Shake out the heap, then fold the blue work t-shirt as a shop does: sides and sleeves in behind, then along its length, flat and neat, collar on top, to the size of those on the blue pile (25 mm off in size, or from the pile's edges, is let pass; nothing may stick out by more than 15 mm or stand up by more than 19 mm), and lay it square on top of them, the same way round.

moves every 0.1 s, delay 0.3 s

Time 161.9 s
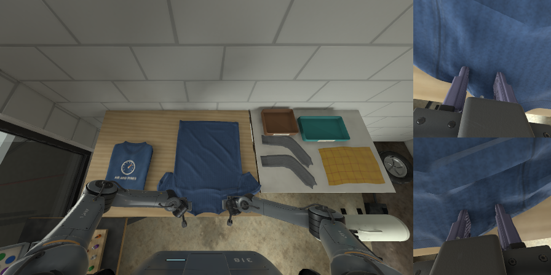C569 R530750234500600500600500499040e597637225 L461751233500600500600500499040e401632249 E500569

L499501496
hold
hold
R501501498
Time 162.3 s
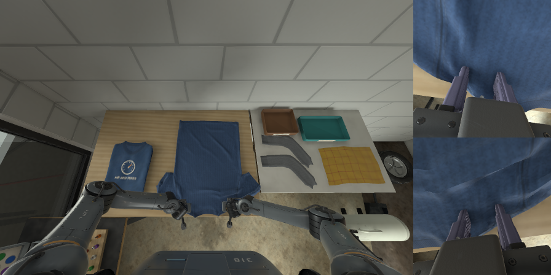C569 R529750233500600500600500499040e597637224 L461750231500600500600500499040e401632248 E500569

R501501496
R500501494
R500501494
R500501495
R500501495
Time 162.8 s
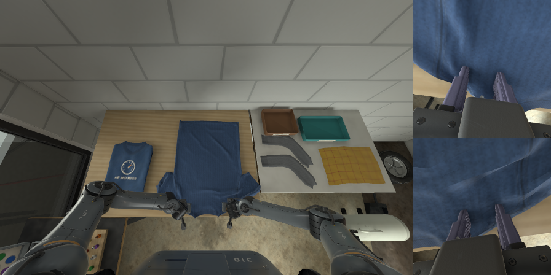C569 R530750231500600500600500499040e597637224 L461750231500600500600500499040e401632248 E500569

R500501495
hold
hold
hold
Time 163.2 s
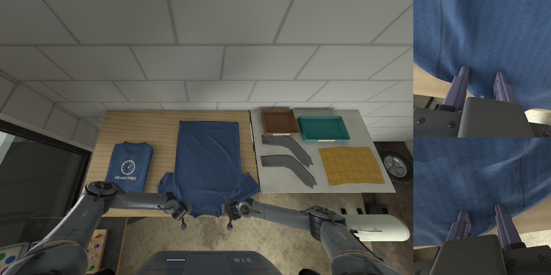C569 R529750230500600500600500499040e597637223 L461750231500600500600500499040e401632248 E500569

R500492499 L500492498
R500482499 L499483498
R500475500 L500475500
R501472501500500500510 L500472501500500500510e487490505
R504472500 L497472501e487489505
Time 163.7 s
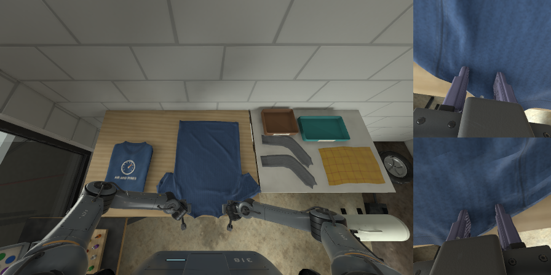C569 R530748229500600500600500499040e599636223 L461748231500600500600500499040e399631248 E500569

R507474500500500500518 L493474499500500500518e485489502
R510476498 L488475498e482488499
R514477498500500500516 L484477498500500500523e480486498
R519478498 L479478498e477483497
